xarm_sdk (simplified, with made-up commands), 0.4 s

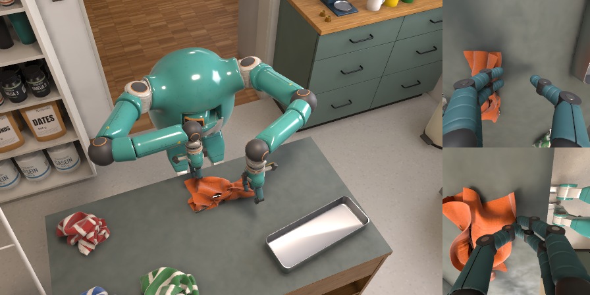R 392 -91 898, 9 1 -100, -100 -1 -9, 0, tips 0 1 144, 12 9 145, -12 3 147. L 563 65 950, 0 0 -100, 100 5 0, 44, tips 0 32 145, 12 -29 147, -12 -29 147. Base. Camera 1274 -280 2101, -62 20 -76, 32 95 -1
right.set_servo_cartesian([392.4, -91.5, 898.4, -175.0, 0.3, -89.3])
right.set_gripper_position(0)
right.move_thumb(0.0, 0.7, 144.3)
right.move_index(11.5, 8.8, 144.6)
right.move_middle(-11.5, 2.8, 146.7)
left.set_servo_cartesian([562.8, 65.1, 950.0, -179.9, -0.1, 93.1])
left.set_gripper_position(299)
left.move_thumb(0.0, 32.3, 144.9)
left.move_index(11.5, -29.2, 147.0)
left.move_middle(-11.5, -28.8, 147.1)
base.move(0.0, 0.0, 0.0)

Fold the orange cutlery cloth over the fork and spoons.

right.set_servo_cartesian([392.6, -91.4, 898.6, -175.0, 0.2, -89.3])
right.move_thumb(0.0, 14.9, 136.1)
right.move_index(11.5, 2.4, 141.8)
right.move_middle(-11.5, -11.8, 139.4)
left.set_servo_cartesian([538.6, 85.7, 956.8, -180.0, -0.1, 91.8])
left.set_gripper_position(281)
left.move_thumb(0.0, 31.0, 145.6)
left.move_index(11.5, -28.6, 146.9)
left.move_middle(-11.5, -28.7, 147.0)
base.move(0.0, -0.1, 0.0)
